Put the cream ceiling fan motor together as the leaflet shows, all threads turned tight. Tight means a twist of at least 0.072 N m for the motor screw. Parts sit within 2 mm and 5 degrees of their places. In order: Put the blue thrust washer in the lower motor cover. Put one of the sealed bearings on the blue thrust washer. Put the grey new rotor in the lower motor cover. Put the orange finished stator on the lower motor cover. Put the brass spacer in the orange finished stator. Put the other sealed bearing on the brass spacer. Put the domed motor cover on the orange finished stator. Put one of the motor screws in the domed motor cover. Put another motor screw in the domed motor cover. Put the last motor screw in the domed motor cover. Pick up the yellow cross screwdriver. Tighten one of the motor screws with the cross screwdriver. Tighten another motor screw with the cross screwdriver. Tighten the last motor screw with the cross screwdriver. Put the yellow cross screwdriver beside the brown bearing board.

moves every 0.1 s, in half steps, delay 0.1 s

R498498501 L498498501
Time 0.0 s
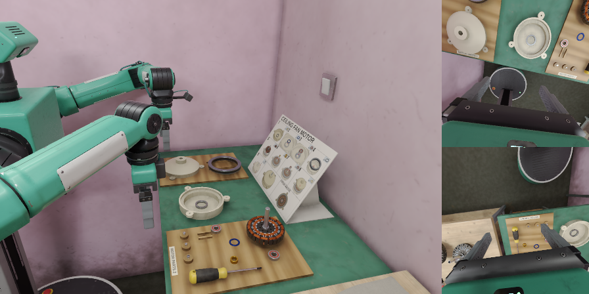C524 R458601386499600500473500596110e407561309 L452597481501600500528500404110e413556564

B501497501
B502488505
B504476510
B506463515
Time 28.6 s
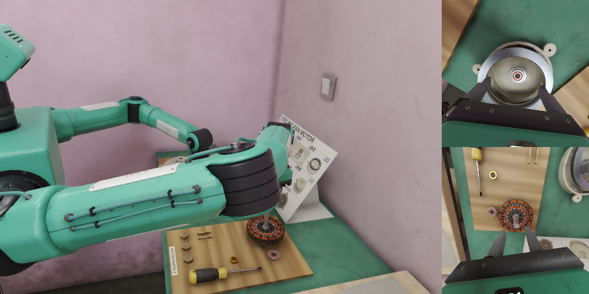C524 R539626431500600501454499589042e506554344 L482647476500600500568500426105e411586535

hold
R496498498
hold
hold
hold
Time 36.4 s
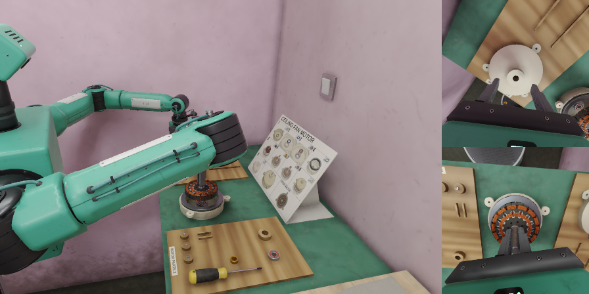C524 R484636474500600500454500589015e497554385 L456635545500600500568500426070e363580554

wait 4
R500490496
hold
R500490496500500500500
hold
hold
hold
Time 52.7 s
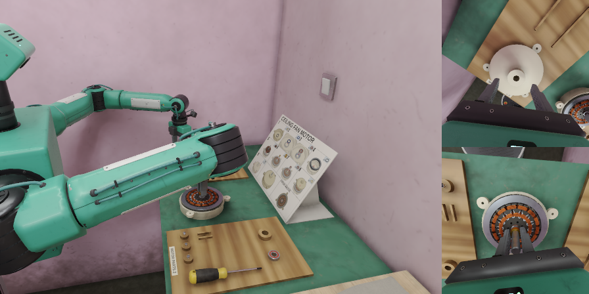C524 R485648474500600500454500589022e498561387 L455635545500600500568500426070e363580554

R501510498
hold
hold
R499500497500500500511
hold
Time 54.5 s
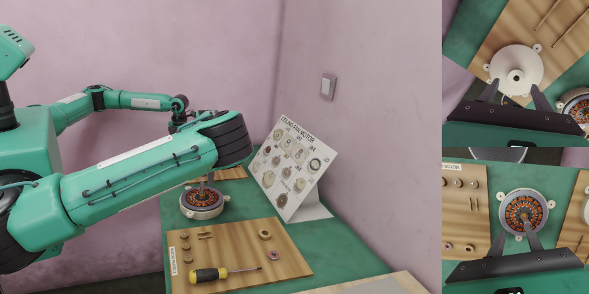C524 R493629464500600500455500589050e500551374 L455635545500600500568500426070e363580554

R574510413e525510419
R574510413e521512422
R572508412e517512422
R572510412e513514425
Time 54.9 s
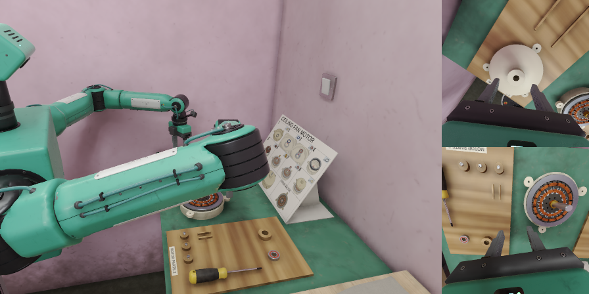C524 R509632447500600500455500589050e505553356 L455635545500600500568500426070e363580554

R574510413e510514427
R574510413e507516428
R574508413e504516431
R574510413e502520435
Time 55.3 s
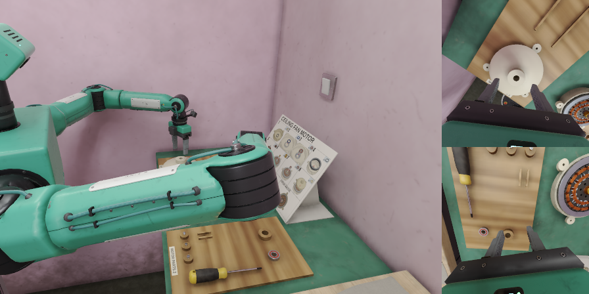C524 R524634429499600500455500589050e506555340 L455635545500600500568500426070e363580554

R574510413e499518440
R569524420e500524449
R560546429e502530463
R542562449
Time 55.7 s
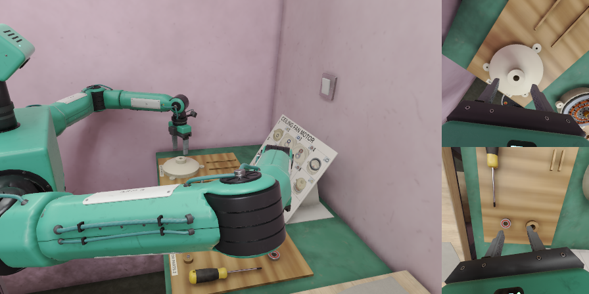C524 R538640412499600500455500589050e506560328 L455635545500600500568500426070e363580554

R522562473
R507544490
R499522497
R498506499
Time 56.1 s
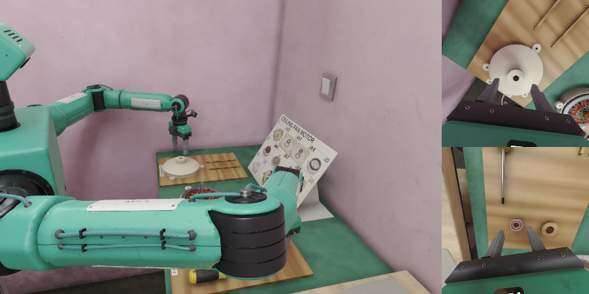C524 R542650409499600500455500589050e507565327 L455635545500600500568500426070e363580554

hold
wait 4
R496498500
hold
hold
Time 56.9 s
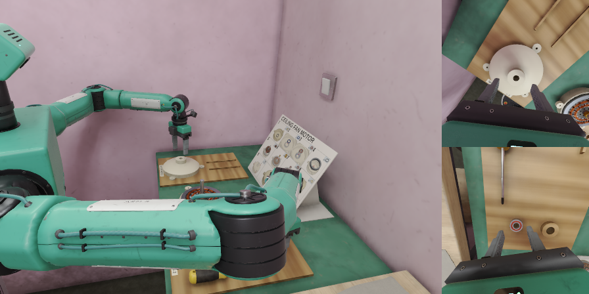C524 R541650409500600500455500589050e507565327 L455635545500600500568500426070e363580554

hold
R496520498
R495540502
R496546500
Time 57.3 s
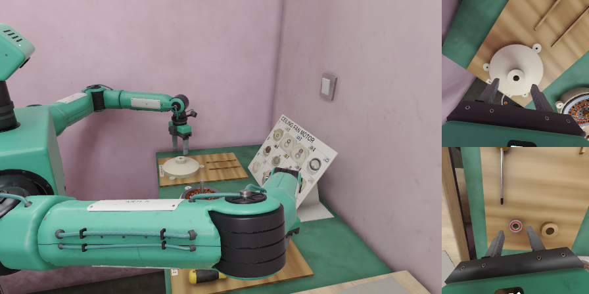C524 R541653409500600500454500589050e507567328 L455635545500600500568500426070e363580554

R498536499501500498500
R499520497
hold
hold
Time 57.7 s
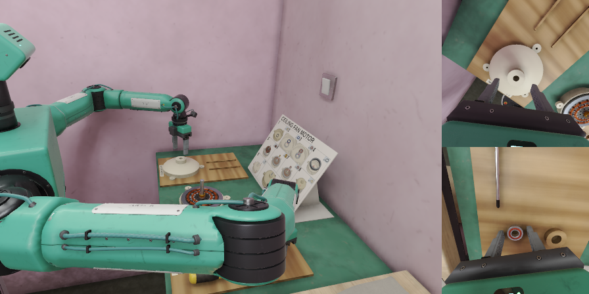C524 R541659409500600500454500589050e508569329 L455635545500600500568500426070e363580554

R498498499500500500475
hold
hold
hold
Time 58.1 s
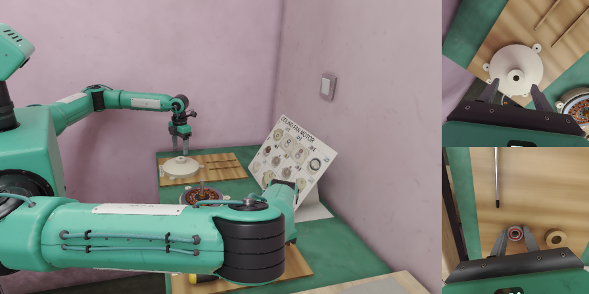C524 R541659409500600500454500589033e508570329 L455635545500600500568500426070e363580554

hold
hold
R487470509 L501526498
R476444524e498470514 L503552499
R456438548e499466530 L501562498
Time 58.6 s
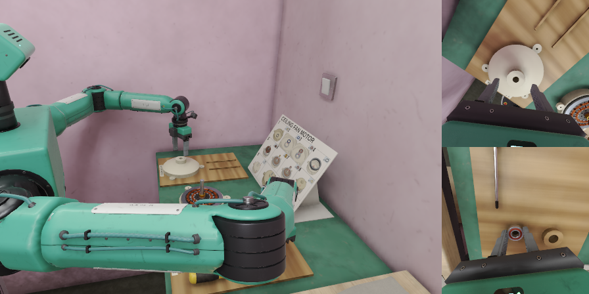C524 R539654412500600500454500589033e507566329 L456640545499600500568500426070e364582554

R440452567e501472549 L500550500500500500468
R428460577e502478561 L498528499
R429462580e501482564 L498510499
R428462577e497478567
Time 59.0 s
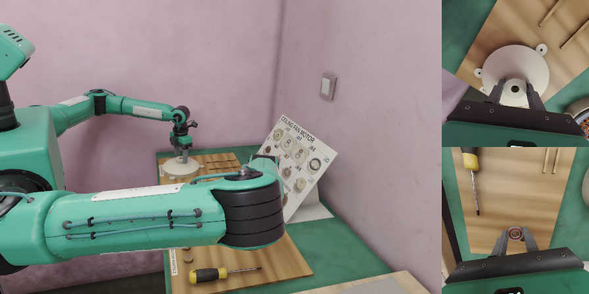C524 R526645427501600500454500589033e507561340 L456647545499600500568500426048e364584554

R428462577 L499500497
R430464578
R430464578
R431462576
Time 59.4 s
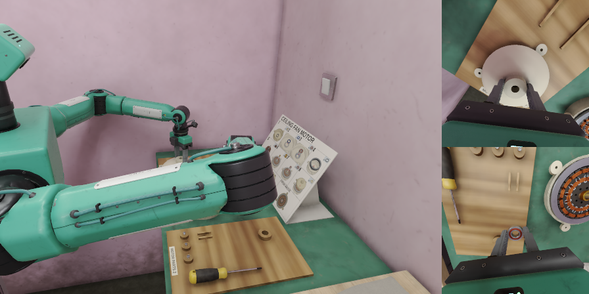C524 R511638444501600500455501589033e506556354 L456647545499600500568500426048e364584554

R429462575e483482578
R431462576e479480578
R431462576e476484579
R432462574e473486576
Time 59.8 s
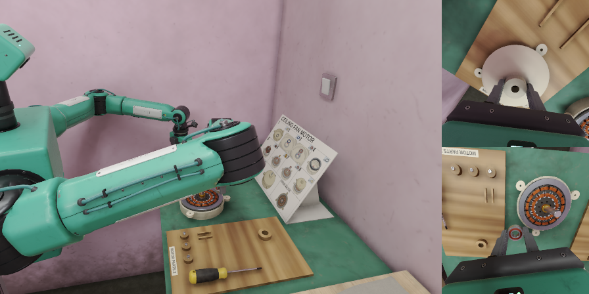C524 R497630460501600500455500589033e502552370 L456647545499600500568500426048e364584554

R434466570501500503500e471490575
R443472560
R460478543
R479486521
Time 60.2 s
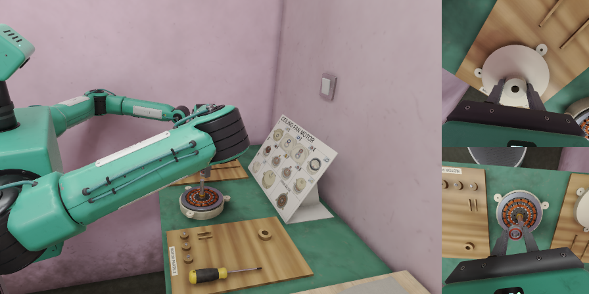C524 R486624473500600500455500589033e496550383 L456647545499600500568500426048e365584554

hold
R499498497
hold
hold
hold
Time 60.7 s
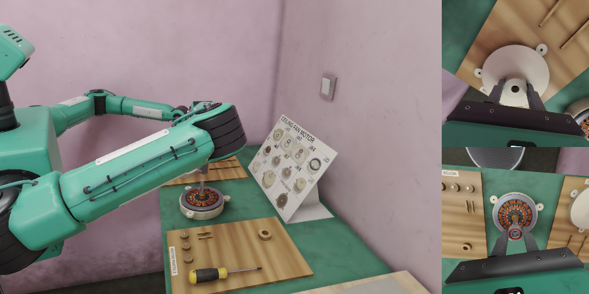C524 R485624475500600500455500589033e496549384 L456647545499600500568500426048e364584554

hold
R502498496
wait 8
R499500497
R497504496
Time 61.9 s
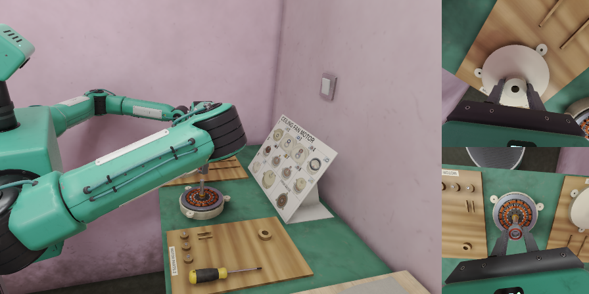C524 R485624474500600500455500589033e496550383 L456647545499600500568500426048e364584554

R497508496
R497510496
R499510497
R499510497
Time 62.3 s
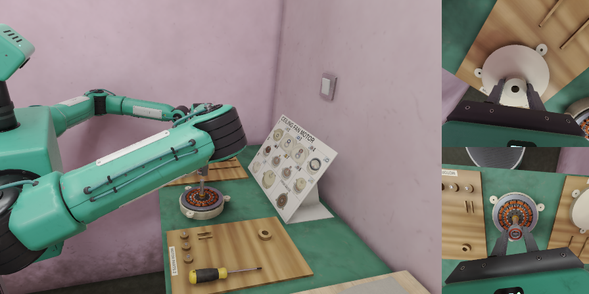C524 R485626474500600500455500589033e496551384 L456647545499600500568500426048e364584554

R499510497
R499510497
R498510499
R498508499
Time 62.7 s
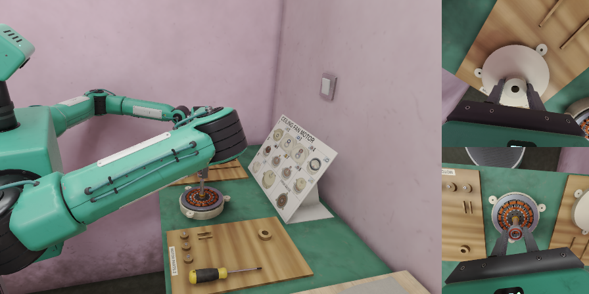C524 R485629474500600500455500589033e497552384 L456647545499600500568500426048e364584554

R499508497
R500508496
R499510497
R499510497
